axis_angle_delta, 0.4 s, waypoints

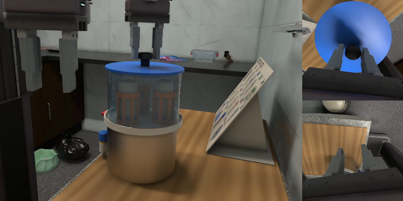R 390 -388 293, 0 0 -100, -97 -25 0, 41. L 435 -95 312, 0 0 -100, -82 -57 0, 43. Base. Camera 636 -704 375, -28 92 -27, 95 30 4

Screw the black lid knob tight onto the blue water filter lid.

right position: 0.0 0.0 0.0
left position: 0.0 0.0 0.0; rotation: 0.02 0.03 1.00 5.1
base: 0.0 0.0 0.0
